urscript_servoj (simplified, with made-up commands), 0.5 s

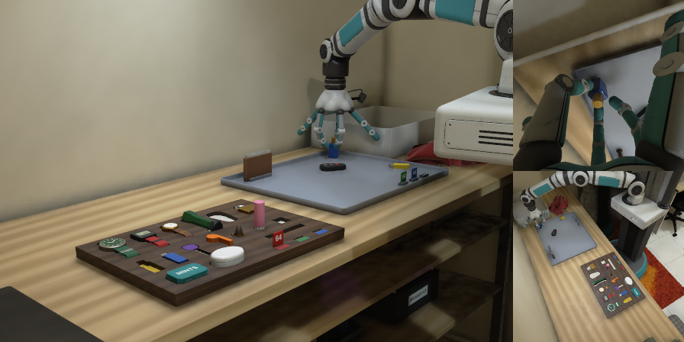R joints 38 73 42 0 65 -137, 641 -449 830, 0 0 -100, -16 99 0, 37, tips 0 -27 147, 113 -36 129, 15 21 147, -15 22 147, -113 -37 129. Torso joints 680. Base. Camera -108 1140 1179, 52 -82 -24, -85 -53 -1
servoj([0.6584, 1.2729, 0.7340, -0.0012, 1.1323, -2.3892])
rq_move(196)
set_thumb([0.000, -0.027, 0.147])
set_index([0.113, -0.036, 0.129])
set_middle([0.015, 0.021, 0.147])
set_ring([-0.015, 0.022, 0.147])
set_little([-0.113, -0.037, 0.129])
set_torso([0.680])
set_base([0.000, 0.000, 0.0000])

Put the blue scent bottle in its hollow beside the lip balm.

servoj([0.6586, 1.2812, 0.7329, -0.0011, 1.1256, -2.3894])
rq_move(200)
set_thumb([0.000, -0.023, 0.147])
set_middle([0.013, 0.018, 0.147])
set_ring([-0.013, 0.019, 0.147])
